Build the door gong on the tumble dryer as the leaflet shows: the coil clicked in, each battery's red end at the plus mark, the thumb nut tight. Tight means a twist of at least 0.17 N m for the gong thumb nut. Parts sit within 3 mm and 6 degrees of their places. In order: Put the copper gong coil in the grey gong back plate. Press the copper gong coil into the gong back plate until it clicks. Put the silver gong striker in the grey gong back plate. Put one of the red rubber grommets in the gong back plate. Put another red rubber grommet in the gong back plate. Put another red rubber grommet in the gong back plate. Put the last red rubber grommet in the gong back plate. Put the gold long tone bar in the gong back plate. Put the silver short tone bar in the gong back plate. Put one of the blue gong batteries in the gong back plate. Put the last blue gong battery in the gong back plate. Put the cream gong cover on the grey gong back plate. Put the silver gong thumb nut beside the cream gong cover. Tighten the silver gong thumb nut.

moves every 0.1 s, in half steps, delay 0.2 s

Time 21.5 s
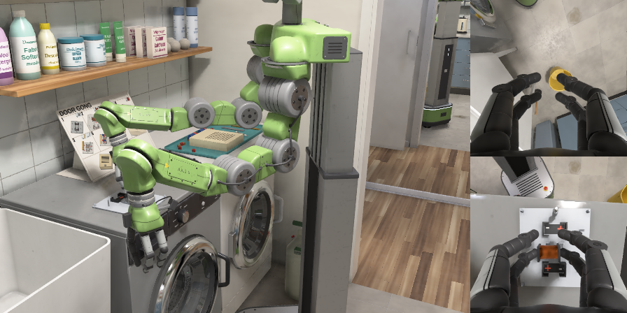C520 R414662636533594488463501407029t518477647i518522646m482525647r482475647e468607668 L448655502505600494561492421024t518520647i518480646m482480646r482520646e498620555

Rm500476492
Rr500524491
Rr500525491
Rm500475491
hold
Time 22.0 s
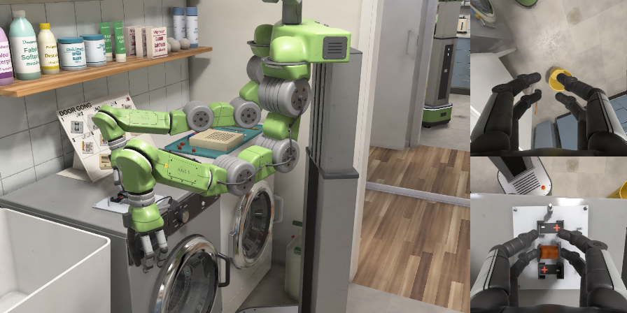C520 R414665635532594487461500408029t518477647i518522646m482525647r482475647e467610667 L448655502505600494561492421024t518520647i518480647m482480646r482520646e498620555

Rr500526490
Rm500474491
hold
Rr500527490
Rm500473490
hold
Rr500527489
R502496502m500472490r500528489
hold
Rm500472489
R504498502m500471489
Rr500529488
R502498502498500500500
R500500504492500499500
R500502504490500497500m500470488
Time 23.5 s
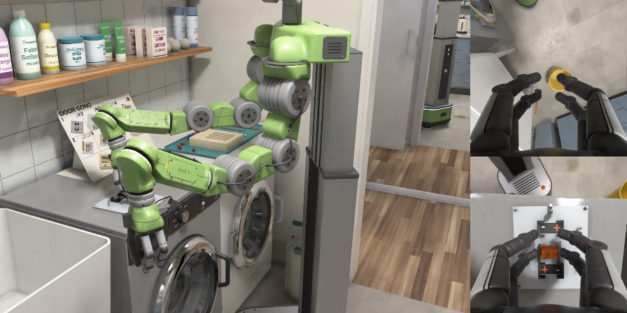C520 R414665635532594487461500408029t518477647i518522646m482525647r482475647e467610667 L448655502505600494561492421024t518520647i518480647m482480646r482520646e498620555

R498504504488500495500r500530488
R498502502488500495500m500469488
R498502502490500497500
R500504504492500497500
R502506504m500468487r500531487
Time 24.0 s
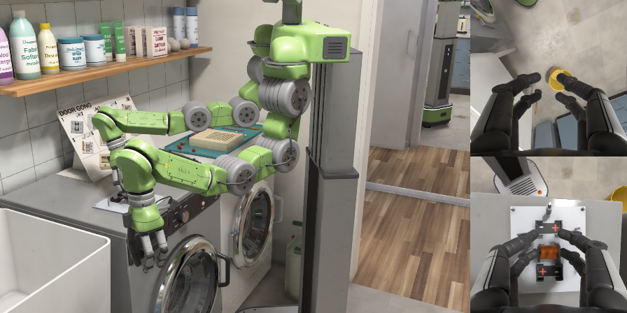C520 R413666635535592480461495408029t518477647i518522646m482525647r482475647e465610669 L448655502505600494561492421024t518520647i518480647m482480646r482520646e498620555

R504506502
hold
R502500504
R499498508m500467487r500532487
R499498510
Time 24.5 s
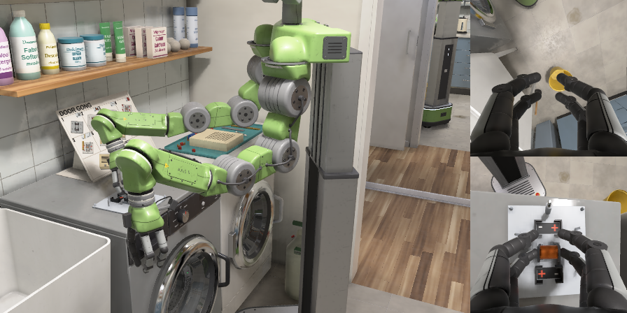C520 R413668635537590476461492408029t518477647i518522646m482525647r482475647e465612670 L448655502505600494561492421024t518520647i518480647m482480646r482520646e498620555

Rm500467486r500532486
R504498502506502505500
R506500497513502507500m500466486r500533486
R507504495517500508500
R504504496511500507500
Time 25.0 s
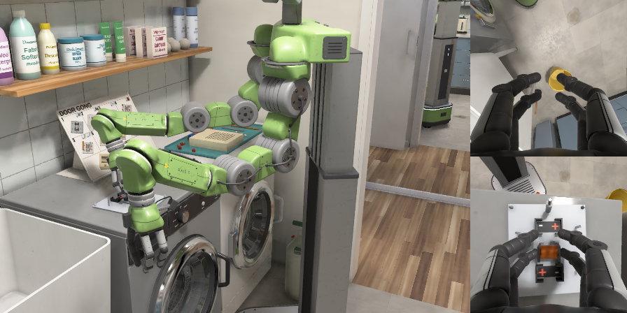C520 R412668636535591477461492408029t518477647i518522646m482525647r482475647e465612670 L448655502505600494561492421024t518520647i518480647m482480646r482520646e498620555

R504504498508500505500m500466485
R504504500506500503500m500465485r500534485
R502504500
hold
hold
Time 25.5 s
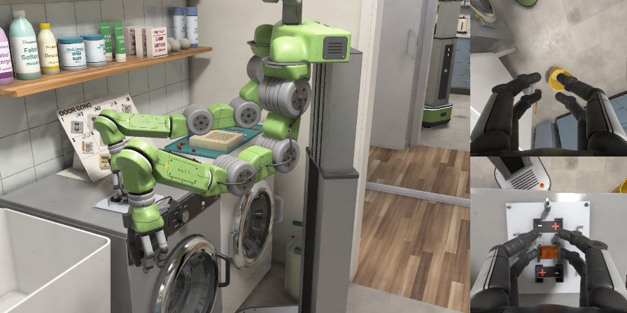C520 R413669635531594487460500408029t518477647i518522646m482525647r482475647e467613667 L448655502505600494561492421024t518520647i518480647m482480646r482520646e498620555

Rm500465484r500535485
Rm500464484
Rt500494500i500506500m500470486r500530486
Rt500488500i500512501m500476489r500524489
Rt500488500i500513500m500479490r500520490
Ri500509500m500481491r500518491
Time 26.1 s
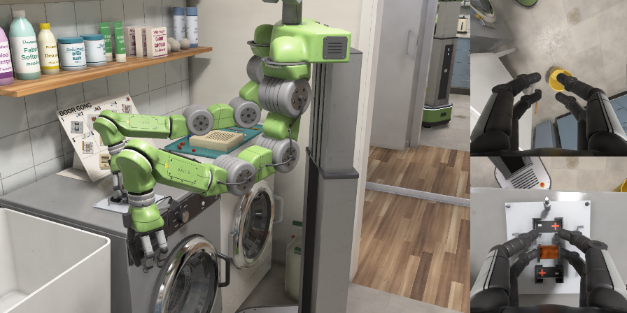C520 R413670635531594487461500408031t518476647i518523646m482525647r482475647e467613667 L448655502505600494561492421024t518520647i518480647m482480646r482520646e498620555

Rm500483492r500517492
Rm500485493r500515494
Rm500487495r500513495
Rm500489496r500512496
Rm500491497r500510497
